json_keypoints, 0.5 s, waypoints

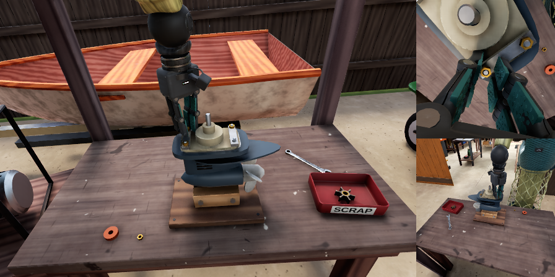R 715 -155 256, 0 0 -100, -75 67 0, 19. Base. Camera 236 -331 553, 80 20 -56, 20 -98 -7
{"arm": {"points": [715.1, -154.6, 376.2, 729.6, -167.6, 256.2, 700.8, -141.8, 256.2]}, "base": [0.0, 0.0, 0.000]}

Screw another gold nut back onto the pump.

{"arm": {"points": [714.8, -153.0, 383.9, 734.2, -150.2, 263.9, 696.0, -156.4, 263.8]}}
